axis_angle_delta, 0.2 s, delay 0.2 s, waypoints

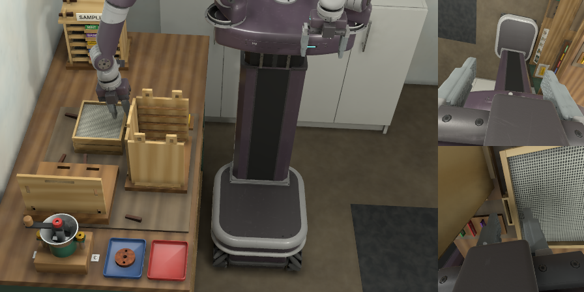R 257 -505 121, 0 17 -99, 0 -99 -17, 34. L 273 86 413, 0 0 -100, 0 -100 0, 94. Base. Camera 1657 -195 1457, -69 0 -72, -3 100 3

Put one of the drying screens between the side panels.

right position: -0.1 0.3 -1.6; rotation: -0.01 0.10 -0.99 0.7
left position: 0.0 0.0 0.0; rotation: -0.89 -0.46 0.06 0.1
base: 0.0 0.1 0.0
